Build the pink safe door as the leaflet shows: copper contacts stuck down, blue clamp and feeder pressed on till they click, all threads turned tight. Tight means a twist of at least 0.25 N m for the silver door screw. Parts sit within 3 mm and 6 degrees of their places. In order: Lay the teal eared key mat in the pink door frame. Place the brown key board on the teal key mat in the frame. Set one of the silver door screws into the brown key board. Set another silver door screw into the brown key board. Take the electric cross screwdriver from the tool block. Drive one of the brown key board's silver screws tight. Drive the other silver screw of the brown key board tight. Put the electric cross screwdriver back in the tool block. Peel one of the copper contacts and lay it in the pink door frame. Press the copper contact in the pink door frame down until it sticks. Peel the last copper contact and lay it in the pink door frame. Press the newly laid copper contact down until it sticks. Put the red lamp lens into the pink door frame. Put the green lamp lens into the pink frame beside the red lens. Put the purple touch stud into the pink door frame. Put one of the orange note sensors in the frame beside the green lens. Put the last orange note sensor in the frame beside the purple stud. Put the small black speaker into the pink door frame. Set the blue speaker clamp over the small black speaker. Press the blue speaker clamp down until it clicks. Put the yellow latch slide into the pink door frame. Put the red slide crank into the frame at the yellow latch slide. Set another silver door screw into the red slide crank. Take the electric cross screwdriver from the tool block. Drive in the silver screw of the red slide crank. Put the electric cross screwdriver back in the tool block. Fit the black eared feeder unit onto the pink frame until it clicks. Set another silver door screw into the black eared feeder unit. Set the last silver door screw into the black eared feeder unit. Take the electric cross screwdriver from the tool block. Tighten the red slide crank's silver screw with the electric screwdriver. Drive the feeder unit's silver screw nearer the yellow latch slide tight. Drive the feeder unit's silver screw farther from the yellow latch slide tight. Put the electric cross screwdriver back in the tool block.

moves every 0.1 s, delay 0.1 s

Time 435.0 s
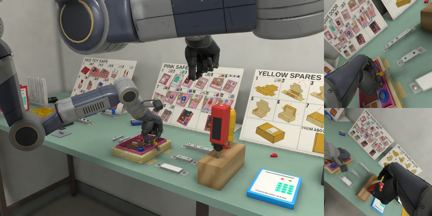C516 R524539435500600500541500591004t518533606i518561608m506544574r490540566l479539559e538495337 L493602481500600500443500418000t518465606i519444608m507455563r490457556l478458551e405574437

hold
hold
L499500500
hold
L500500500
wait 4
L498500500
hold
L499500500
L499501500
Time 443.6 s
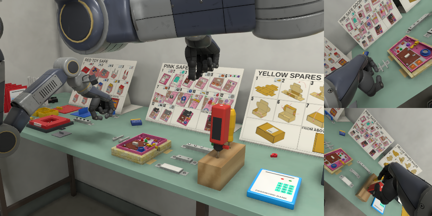C516 R524539435500600500541500591004t518533606i518561608m506544574r490540566l479539559e538495337 L441585501502600498433500426003t518467606i518440607m507457574r490460566l478461560e386577430

L457494515502503502500
L468496511
L481497506500501501500
L491498503
hold
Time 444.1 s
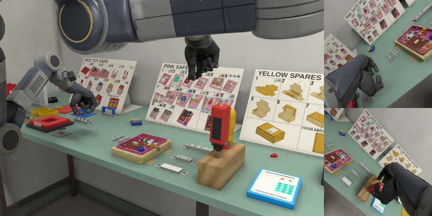C516 R524539435500600499541500591004t518533606i518561608m506544574r490540566l479539559e538495337 L427583506500600500431500428003t518467606i518440607m507457574r490460566l478461560e388577431

hold
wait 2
B500499501
B498492508
B496479521
B493466536
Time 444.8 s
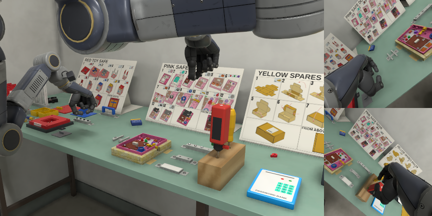C516 R523539436500600499539501592004t518533606i518561608m506544574r490540566l479539559e542495337 L426584505500600499432500427003t518467606i518440607m507457574r490460566l478461560e389577427

B491455548
B490447556
B490444559
B490445558
B491451553
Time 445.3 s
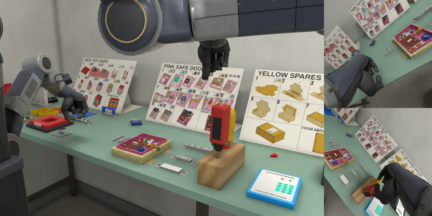C516 R533539436500600500521500598004t518533606i518561608m506544574r490540566l479539559e571495345 L424583486500600500447500415003t518467606i518440607m507457574r490460566l478461560e403577402

B492460543
B494472530
L496501500500500500500 B497486515
hold
hold
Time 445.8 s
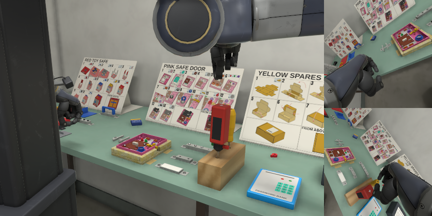C516 R538539439500600500509500600004t518533606i518561608m506544574r490540566l479539559e584495352 L424583474500600500458500409003t518467606i518440607m507457574r490460566l478461560e411577391

hold
hold
hold
hold
hold
